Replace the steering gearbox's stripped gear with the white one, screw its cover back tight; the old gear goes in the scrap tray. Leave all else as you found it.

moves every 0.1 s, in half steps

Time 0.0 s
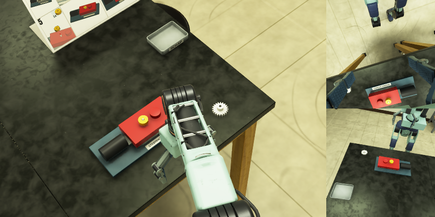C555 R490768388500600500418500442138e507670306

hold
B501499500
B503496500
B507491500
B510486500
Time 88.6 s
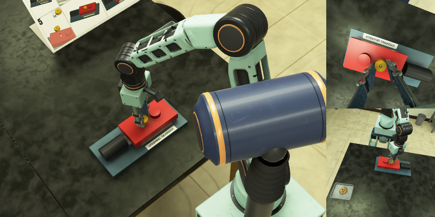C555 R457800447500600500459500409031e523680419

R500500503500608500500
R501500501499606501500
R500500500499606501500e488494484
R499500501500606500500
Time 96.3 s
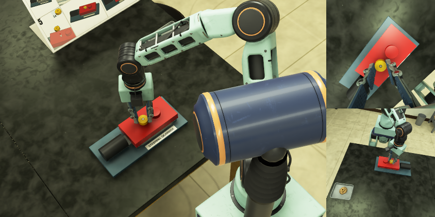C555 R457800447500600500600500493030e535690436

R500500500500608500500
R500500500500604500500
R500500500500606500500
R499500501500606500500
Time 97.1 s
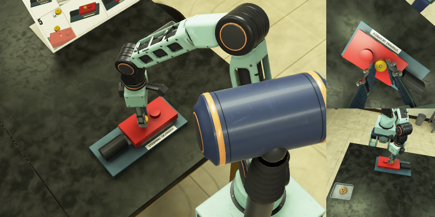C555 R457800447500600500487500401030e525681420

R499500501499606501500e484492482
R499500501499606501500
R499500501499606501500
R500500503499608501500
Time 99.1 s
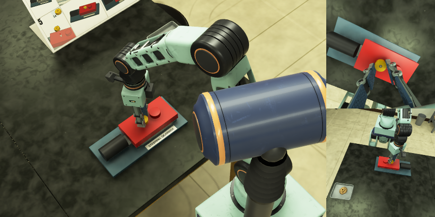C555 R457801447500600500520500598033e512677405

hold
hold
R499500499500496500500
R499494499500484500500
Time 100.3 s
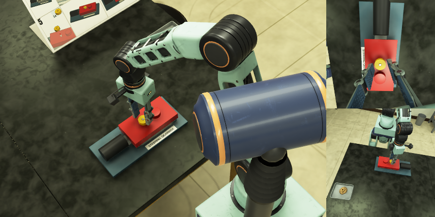C555 R457799447500600500413500549039e517677408

R500500500500394500500
R500500500500396500500e515504522
R500500500501394499500
R500500500501396499500
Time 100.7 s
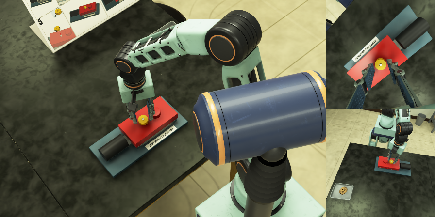C555 R457799447500600501404500471039e520678412

R499500499500398500500
R500500500499396499500
R501500501500396500500e517510527
R499500501500396500500
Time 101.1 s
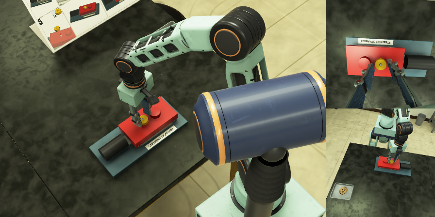C555 R457799447500600500453500412039e523679417

R500500500500396500500
R500500500500396500500
R500502500500396500500
R500502500500396500500e523516533
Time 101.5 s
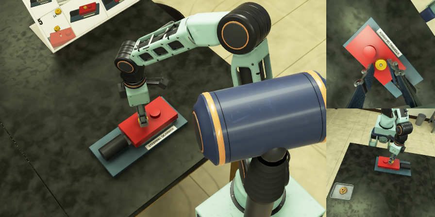C555 R457799447500600500530500405039e527681422

R500500500500396500500
R500500500500396500500
R500500500501394499500
R500500500500396500500e524526538
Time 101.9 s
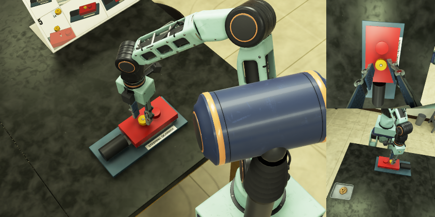C555 R457799447500600500589500454039e531686430

R500500500500396500500
R501500501500396500500
R500502500500396500500e524534543
R500502500500394500500
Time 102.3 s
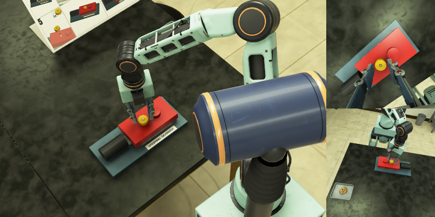C555 R457799447500600500598500522039e537692439

R500502500500396500500
R500500497500396500500
R501500499500396500500
R501500501500396500500e516546537
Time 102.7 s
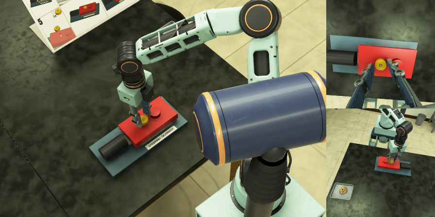C555 R457799447500600500544500590039e540701447

R500502500500402500500e514552539
R500508500500442500500
R500512500500480500500
hold
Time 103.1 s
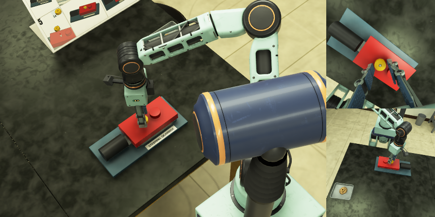C555 R457800447500600500499500600039e542708452

hold
R500500500500502500461
hold
hold
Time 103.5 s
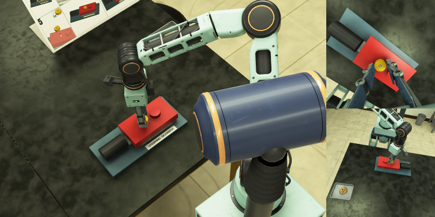C555 R457801447500600500499500600031e542708452

hold
hold
hold
R499500501500508500500
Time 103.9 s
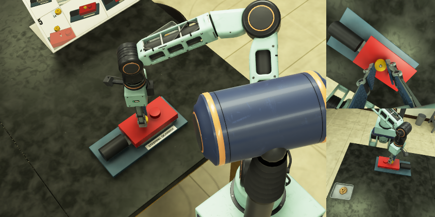C555 R457801447500600500499500600030e542708452

R499500501500544500500
R499500501500584500500e492470480
R499500501500602500500
R499500501500606500500
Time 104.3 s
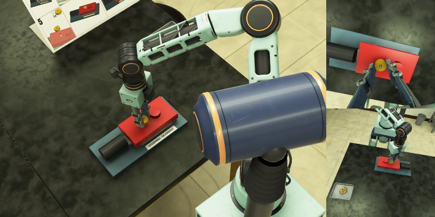C555 R457801447500600500548500587030e540703448

R499500501500608500500
R499500501500606500500
R499500501500606500500e483466464
R499500501500606500500
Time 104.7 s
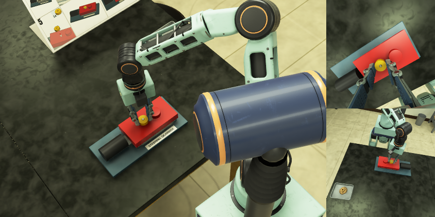C555 R457801447500600500597500526030e537694440

R500500503500606500500
R500500503500606500500
R500500503500606500500
R500500503500606500500
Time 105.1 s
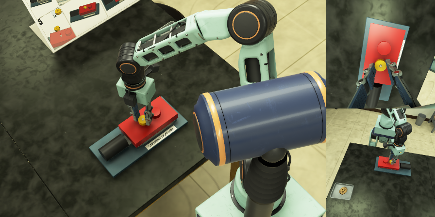C555 R457801447500600499590500457030e532687431

R500500503501606499500e479478465
R501500501501606499500
R501500501500604500500
R501500501500606500500
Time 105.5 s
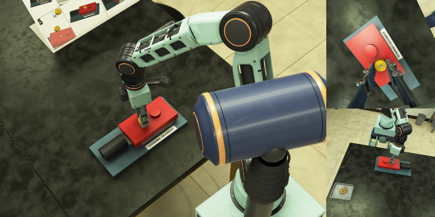C555 R457801447499600500523500403030e527682424

R501500501500604500500
R501500501499606499500
R501500501499606499500
R500500500499606499500e484492482
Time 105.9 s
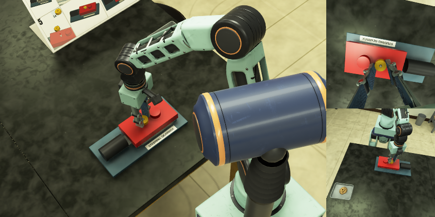C555 R457801447500600500447500415030e522680417

R500500500500606500500
R501500501500606500500
R501500501499606501500
R500500500499606501500
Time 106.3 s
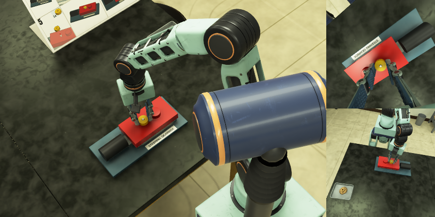C555 R457801447500600500402500480030e519678413

R500500500500604500500
R500500500500606500500
R500500500501604501500e492498488
R500500500501604501500
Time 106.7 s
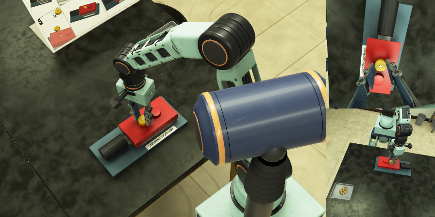C555 R457801447501600500417500555030e516677410

R500500500500606500500
R500500500500602500500
R500500500501590501500
R500500500501574501500
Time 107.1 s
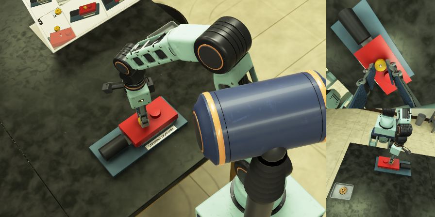C555 R457801447501600500469500595030e513677407

R499500501500560500500
R499500501500550500500
R501500501500538500500
R501500501500528500500
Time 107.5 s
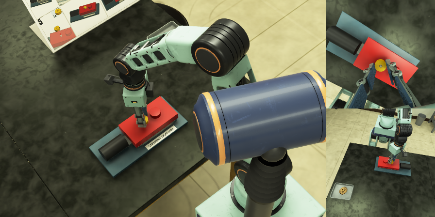C555 R457801447500600500509500600030e512677405

R501500501500518500500
hold
hold
R500500500500504500514
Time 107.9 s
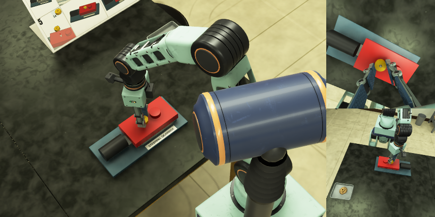C555 R457801447500600500517500599030e512677405

R500500500500504500510
R500500500
hold
R500498500
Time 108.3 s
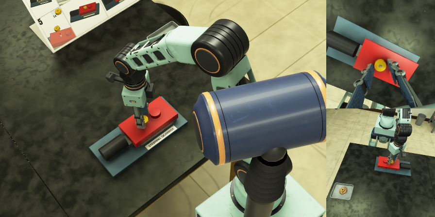C555 R457801447500600500519500598040e512677405

R500482500
R500466500500500500540
R500452500
R501444499
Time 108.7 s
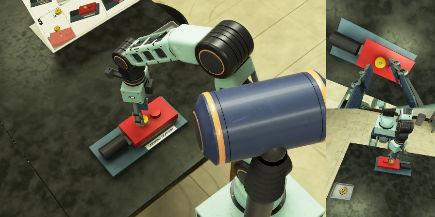C555 R457794447500600500519500598054e515675402

R503434497
R506426495
R513424488
R520434481
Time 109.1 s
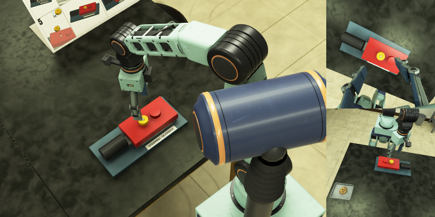C555 R458779446500600500519500598080e521672395

R532460473
R536486469
R525498480
hold
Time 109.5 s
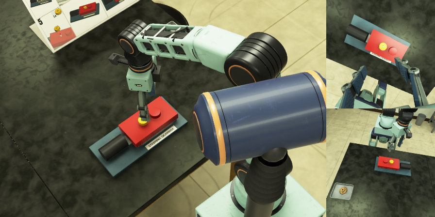C555 R465773440500600500519500598080e527670388

R500502500
hold
hold
hold
